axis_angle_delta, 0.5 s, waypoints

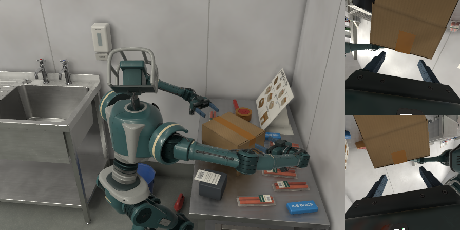R 500 -376 221, 7 99 -14, -100 7 -1, 88. L 524 10 211, -7 -99 -14, 100 -7 -2, 88. Base. Camera -665 -1110 1174, 54 66 -52, 77 -64 -2

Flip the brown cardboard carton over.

right position: 0.3 1.2 -5.0; rotation: -0.10 0.94 0.32 0.1
left position: -0.5 0.4 -4.5; rotation: 0.15 0.73 -0.66 0.1
base: 0.0 0.0 0.0
